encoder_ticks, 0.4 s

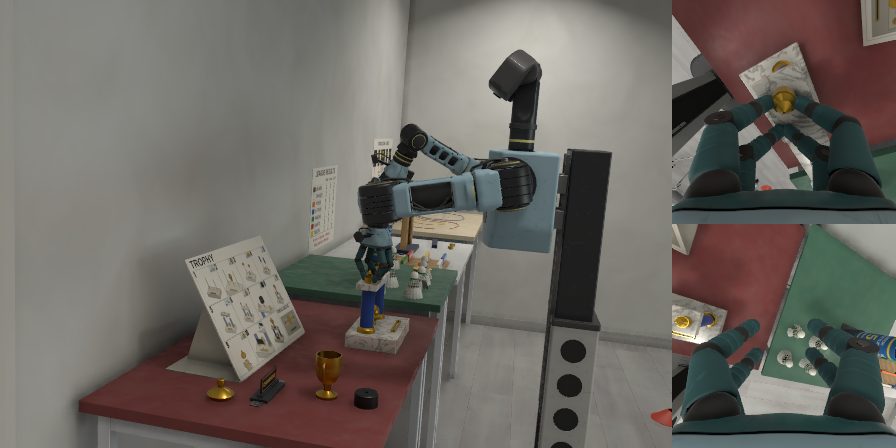R joints 49 76 -28 126 73 -99 107, 455 -346 364, 41 -11 -91, 33 -91 25, 48, tips 19 -32 131, 19 32 131, -19 33 131, -19 -33 131. L joints 78 11 -89 95 -102 89 58, 402 -37 192, 0 0 -100, 90 -44 0, 17, tips 18 16 130, 19 -17 130, -19 -4 130, -19 5 130. Torso joints 730. Base. Camera 57 1757 587, 25 -96 -14, -96 -26 6
2605,2918,1725,3478,2884,926,3264,48,19,-32,131,19,32,131,-19,33,131,-19,-33,131,2937,2178,1030,3131,888,3064,2702,17,18,16,130,19,-17,130,-19,-4,130,-19,5,130,730,0,0,2048

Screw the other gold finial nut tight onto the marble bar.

2605,2917,1725,3476,2883,925,3263,49,19,-33,131,19,32,131,-19,33,131,-19,-33,131,2968,2218,997,3186,914,3037,2048,2,18,-10,116,19,21,106,-19,31,101,-19,-30,102,730,0,0,2048
